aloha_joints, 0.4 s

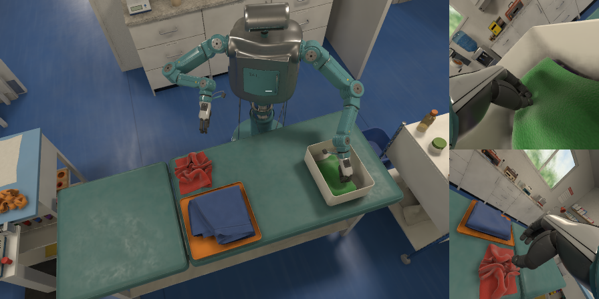R joints 48 59 -47 139 23 -82 64, 480 -233 983, 30 0 -95, 95 0 30, 40, tips 15 20 124, 21 74 125, 4 75 125. L joints 24 56 -34 81 17 -43 63, 528 505 748, 13 7 -99, -87 -47 -14, 0, tips 15 -38 125, 21 -53 126, 4 -49 126. Torso joints 291. Base. Camera 1376 148 2253, -52 -17 -84, -21 98 -7
[0.422, 0.976, -0.590, 1.415, 0.301, -0.750, 1.095, 0.00, 0.015, -0.038, 0.125, 0.021, -0.053, 0.126, 0.004, -0.049, 0.126, 0.837, 1.032, -0.813, 2.426, 0.406, -1.437, 1.125, 0.41, 0.015, 0.020, 0.124, 0.021, 0.074, 0.125, 0.004, 0.075, 0.125, 0.291, 0.000, 0.000, 0.000]

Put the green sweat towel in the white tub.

[0.476, 0.946, -0.606, 1.335, 0.328, -0.723, 1.041, 0.00, 0.015, -0.048, 0.123, 0.021, -0.047, 0.124, 0.004, -0.046, 0.125, 0.838, 1.030, -0.814, 2.425, 0.407, -1.439, 1.124, 0.41, 0.015, 0.019, 0.124, 0.021, 0.074, 0.125, 0.004, 0.074, 0.125, 0.291, 0.000, 0.000, 0.000]
